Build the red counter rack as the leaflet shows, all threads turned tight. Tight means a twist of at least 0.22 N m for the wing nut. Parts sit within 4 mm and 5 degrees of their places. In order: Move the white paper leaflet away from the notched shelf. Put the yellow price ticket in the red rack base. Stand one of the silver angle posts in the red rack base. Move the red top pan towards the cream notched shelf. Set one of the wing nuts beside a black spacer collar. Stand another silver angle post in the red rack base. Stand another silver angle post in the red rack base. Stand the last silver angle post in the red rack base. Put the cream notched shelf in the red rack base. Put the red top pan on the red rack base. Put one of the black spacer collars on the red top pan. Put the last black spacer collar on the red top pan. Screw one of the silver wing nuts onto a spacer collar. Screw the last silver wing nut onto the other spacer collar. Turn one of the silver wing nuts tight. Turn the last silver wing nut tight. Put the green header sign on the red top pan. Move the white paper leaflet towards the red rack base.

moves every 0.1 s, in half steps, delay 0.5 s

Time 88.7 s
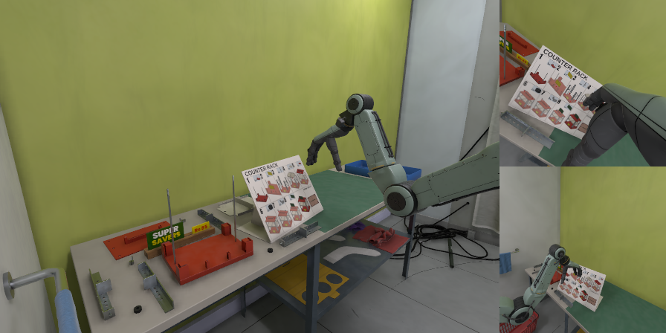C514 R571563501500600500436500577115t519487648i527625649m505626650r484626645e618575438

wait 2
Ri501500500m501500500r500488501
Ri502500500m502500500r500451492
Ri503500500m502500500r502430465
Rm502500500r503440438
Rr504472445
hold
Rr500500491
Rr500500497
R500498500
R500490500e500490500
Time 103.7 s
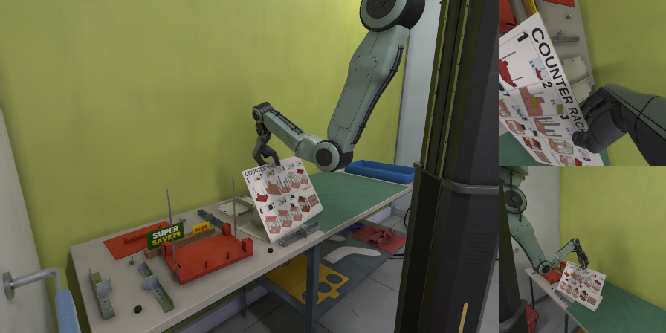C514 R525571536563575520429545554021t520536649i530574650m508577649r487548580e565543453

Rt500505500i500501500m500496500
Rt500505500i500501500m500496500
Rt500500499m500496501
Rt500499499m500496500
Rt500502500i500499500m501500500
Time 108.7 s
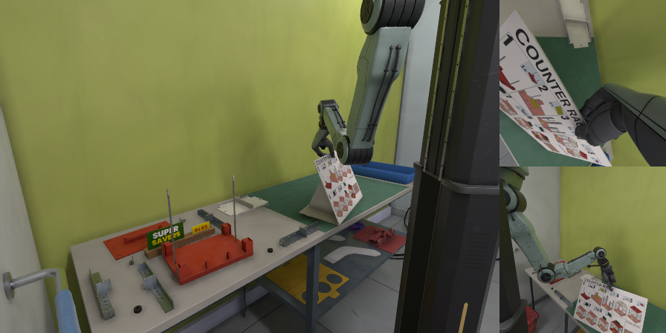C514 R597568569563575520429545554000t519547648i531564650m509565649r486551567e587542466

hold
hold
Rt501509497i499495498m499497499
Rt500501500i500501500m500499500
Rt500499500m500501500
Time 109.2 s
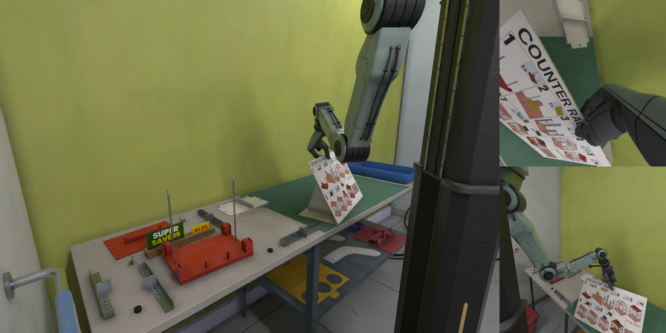C514 R593571573563575521429545554000t519547648i530564650m509565649r486551567e585541468

Ri500501500
Rt500500499i500501500m500502500
Rt501500500i500502500
Rt501496500i500505500m500505500r500500501
Rt501491500i500509500m500509500r500498506
R500500500t500488500i500512501m500511501r501497507
Rt500488500i500513500m500512501r501498508
Rt500491500i500510500m500509501r500500506
Rr500501505
Rt500498500
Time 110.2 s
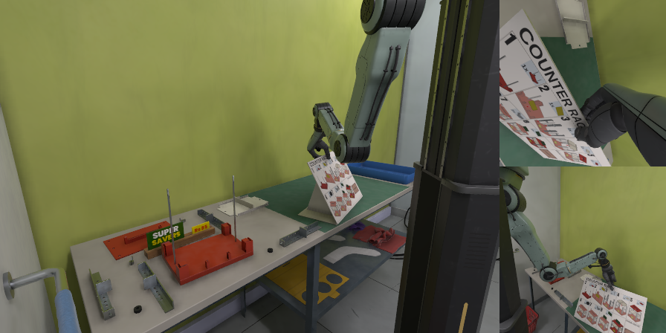C514 R593571573563575521429545554004t519544649i531567650m509568649r486551567e585541468

hold
R495490503
R489474509
R476456515500500504500
R464442518502500508500
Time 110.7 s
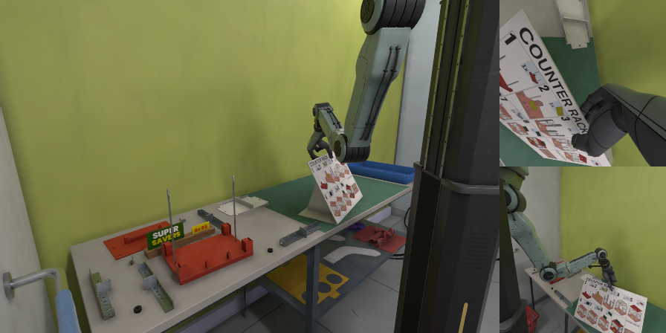C514 R593571573563575521429545554035t519529648i531583650m509583650r486548578e585541468

R453440512506500513500
R444448504509500518500
R447462497510500520500
R459472495508500516500
R475482497505500511500
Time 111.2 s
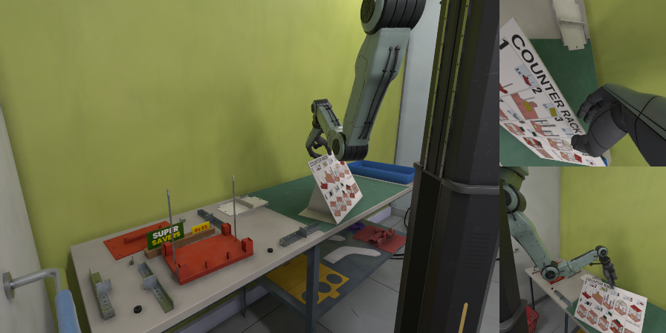C514 R590566575562575521428544554036t519528649i531584650m509584650r487549579e584539471

hold
R498500501
hold
hold
Rt500499501i500502501m499499499
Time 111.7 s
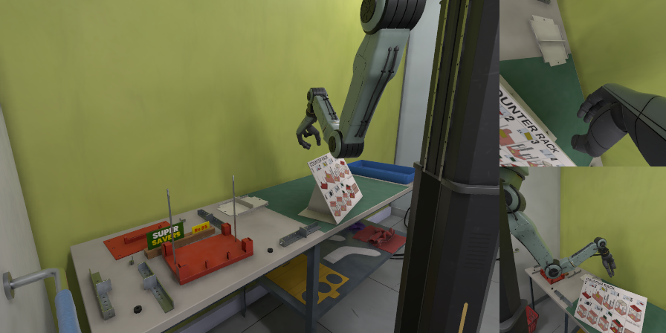C514 R576553576550582527423529557036t519528649i531584650m509584650r487549579e582538474

Rt500490502i498512503m499489493
Rt500476502i496527502m498474474
Rt500467500i492533499m499473457
Rt501472498i492526496m501481452
Rt500481496i493515496m501495468
hold
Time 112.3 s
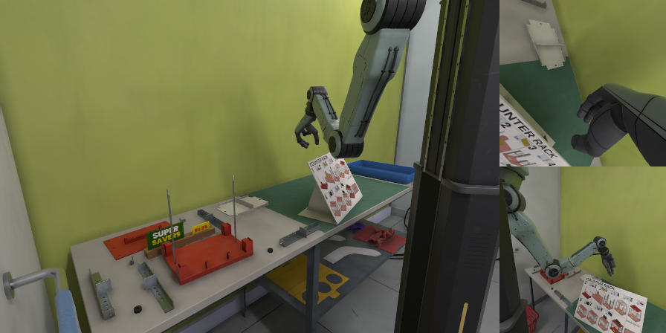C514 R575553576549583527422527557037t519528649i531584650m508584650r487549579e582538474

Rm500500495
hold
hold
hold
hold
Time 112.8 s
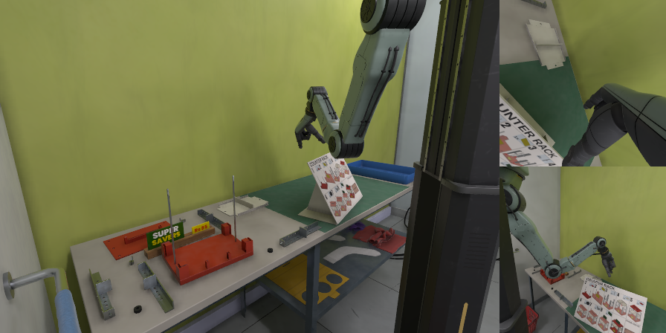C514 R575553576549583527422527557076t520491649i521620650m507552595r487549579e582538474

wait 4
R478504488505502509500t500508502i500497501
R454510474509504518500t500512502i500494502
R429514461510504527500t500514501i500491501
R410518449512504535500t500512500i500490501
R401520441512506539500t500509500i500490500
R396520437513506541500t500509500i500490500
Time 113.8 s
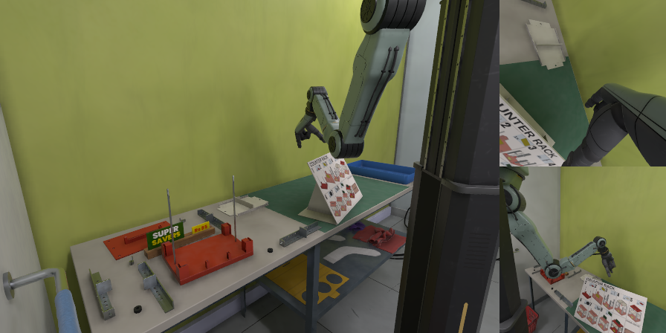C514 R574553576548583528422526557082t519487647i520625648m508553590r487549579e582538474

R395520436511506540500t500510500i500490500
R395522436508506540500t500511500i500490500
R395522436507504538500t500510500i500490500
R394522434503502536500t500509500i500490500
R395524433501502532500t500508500i500489500
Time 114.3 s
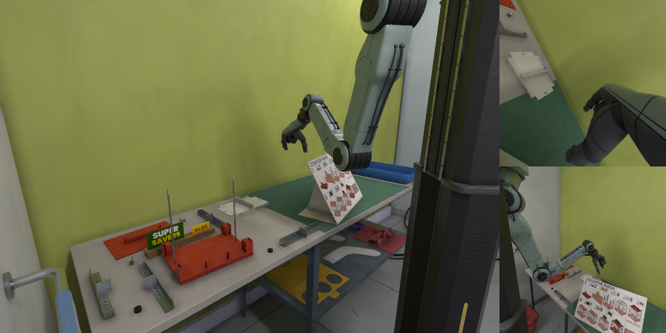C514 R550558563523591535422495563056t519506649i520610650m508553590r487549579e581545457

R395526433499502529500t500509500i500489500
R395528433496502524500t500509500i500489500
R394530434493500519500t500508500i500494500
R394534434491500512500t500503500i500494500
R395538433490502506500i500496499
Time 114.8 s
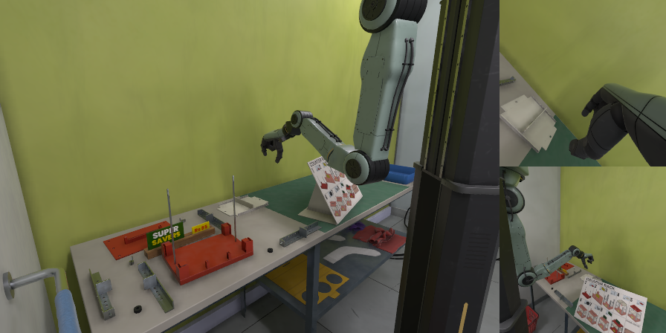C514 R519563545493591540432466565033t519521649i520594650m508552590r487549579e584549435

R397542432487502501500t501506498i501490498m500500498r500500499
R398544433486504497500t500502499i500497499m500500499r500500501
R400546432487506490500t500501500i500501500
R402550431489508486500m500500501
R405558429490512483500
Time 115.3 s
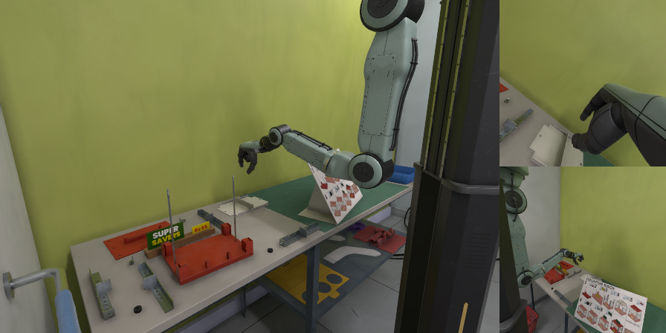C514 R490572526478591535440459569017t519531649i520582651m508552590r487549579e585549430

R414564428491512482500
R431566437495510484500
R448568445496510486500
R461568456496508490500
R475570471499506494500
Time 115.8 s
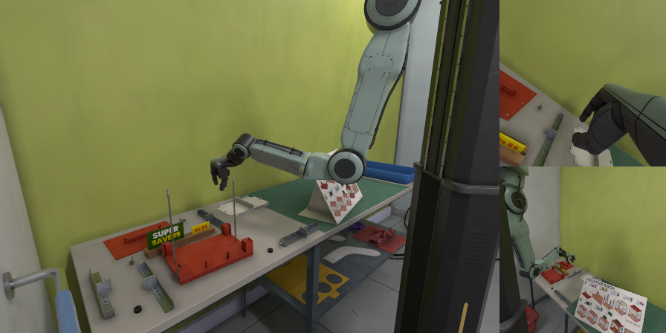C514 R465584509486595527442470576013t519533648i521579650m508552589r487549580e571548436

R487564487500502496500
R496546498499500498500
R501528502
R501512502
hold
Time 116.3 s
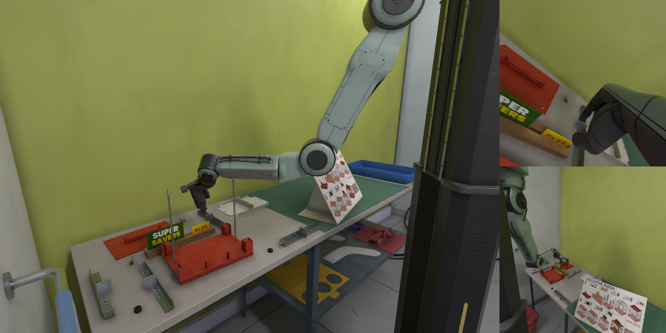C514 R447605491504597523448482583014t519533649i521579650m508552590r487549580e549541436

hold
R504514500t500502500
R504528500497498499500t500506500i500497501
R503530501
R501526502t500505500i500496500
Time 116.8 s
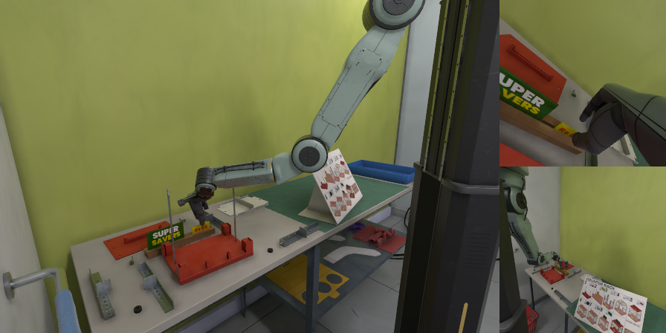C514 R446614491505597523448483584014t519533649i521579650m508552590r487549580e543538437

R501518502t500504500i500494500
R500510500t500504500i501494500
Rt500504500i501494500
Rt500504500i501493500
R500500500t500504500i501494500
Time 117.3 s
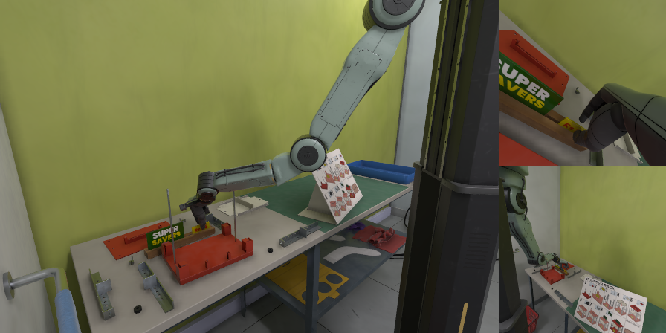C514 R447619491506597522447484583007t519538649i521577651m508552590r487549580e542538437

Rt500504500i501494500
Rt500505500i501495500
Rt500501499i500497499
Rt500505498i500493497m500500499r500500498
Rt501509496i501491496m500500496r500500496
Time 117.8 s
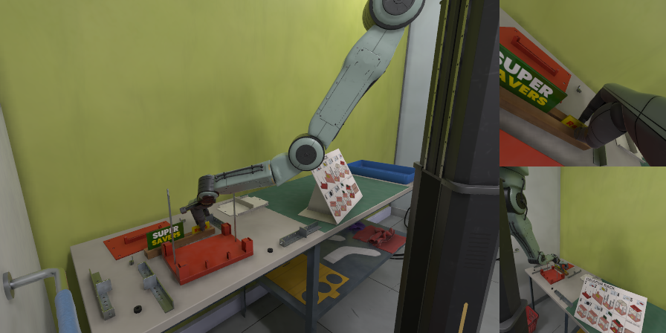C514 R447621491505597522447484584000t520544649i522568651m508552590r487549580e541537438

Rt501513496i501493497
R500498500t502513496i501494497m500500496r500500496
R500484500t501512496m500500496r500500497
R502466499r500500497
R506454491499500503500m500500496r500500497
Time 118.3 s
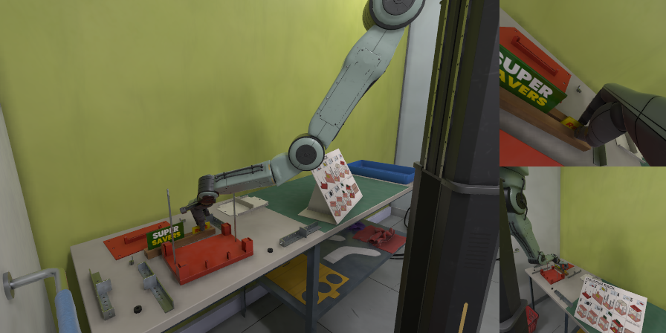C514 R447621491505597522447484584000t519544649i522562650m508552589r487549579e541537438

R515452479499500506500
R529458452499502510500t502512497m501500496r500501497
R542466423499504514500
R550474401500504512500i501495498m500500497r500501497
R549478392498504508500
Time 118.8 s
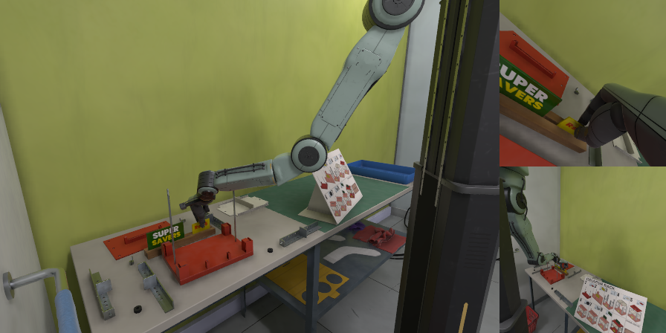C514 R447616491505598522447484584000t519544649i523561650m508552583r487549573e543538437

R547482389499506503500i501495498m500501498r500501498
R547486389500506496500
R543492394498506489500
R542498399499506487500
R534510418501506486500
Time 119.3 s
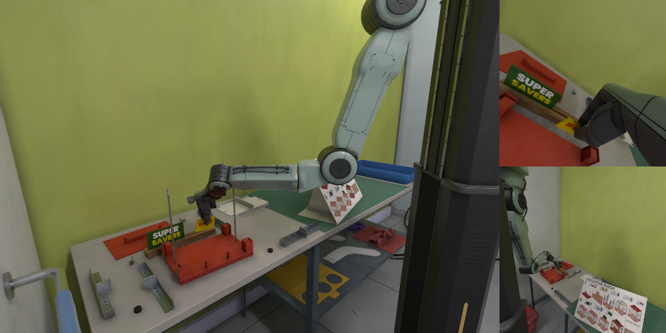C514 R456606472495598521451480585000t519544649i523561650m508553578r487550569e561546430

R525522438501504486500
R514528466
R505528490
R500520500
hold
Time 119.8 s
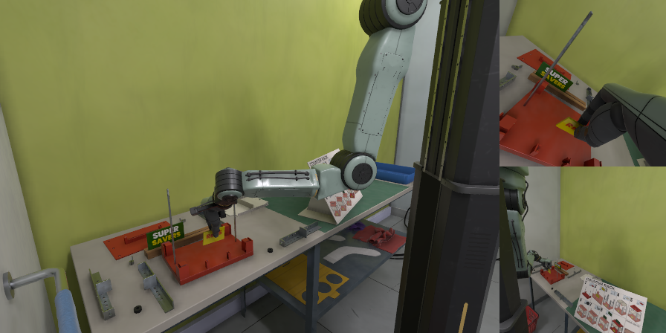C514 R469604443501598521455482587000t519544649i523561650m508553576r487551568e570548424

hold
hold
R500502500499502498500
R498502501496502498500
R497502502493502497500
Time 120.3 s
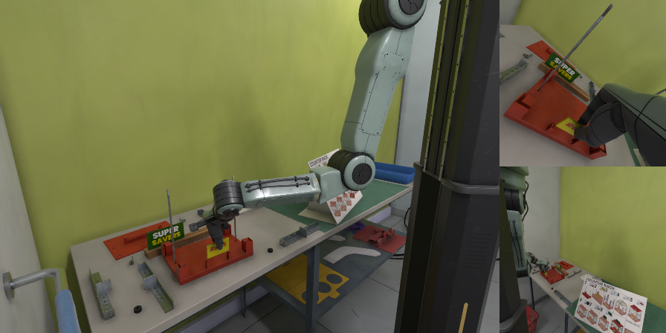C514 R472610437507597522455484588000t519544649i523561650m508553576r487551568e568547422

R498504504492502495500t503513496i501496498m500501500r500501499
R498504504494502494500
R498504504495502496500
R498504504496502498500
R498506501
R500508500
